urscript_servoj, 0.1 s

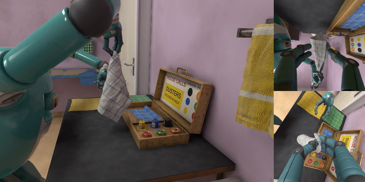R joints 142 61 -71 102 125 -73 47, 425 31 365, 10 52 -85, 82 44 37, 0, tips 0 -7 147, 12 4 147, -12 5 148. L joints 103 107 -96 111 -3 61 -16, 417 237 167, -1 -94 -35, 100 0 0, 42, tips 0 30 145, 12 -29 147, -12 -29 146. Torso joints 388. Base. Camera 313 -822 413, 25 94 -25, 97 -25 2
servoj([2.4852, 1.0640, -1.2330, 1.7834, 2.1755, -1.2775, 0.8178]) # right
rq_move(255) # right
set_thumb([0.000, -0.007, 0.147]) # right
set_index([0.012, 0.004, 0.147]) # right
set_middle([-0.012, 0.005, 0.148]) # right
servoj([1.7961, 1.8685, -1.6694, 1.9321, -0.0459, 1.0645, -0.2794]) # left
rq_move(171) # left
set_thumb([0.000, 0.030, 0.145]) # left
set_index([0.012, -0.029, 0.147]) # left
set_middle([-0.012, -0.029, 0.146]) # left
set_torso([0.388])
set_base([0.000, 0.000, 0.0000])

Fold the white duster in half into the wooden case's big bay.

servoj([2.4713, 1.0849, -1.2378, 1.7926, 2.2021, -1.2438, 0.9312]) # right
set_thumb([0.000, 0.003, 0.142]) # right
set_index([0.012, -0.002, 0.144]) # right
set_middle([-0.012, -0.003, 0.144]) # right
rq_move(170) # left
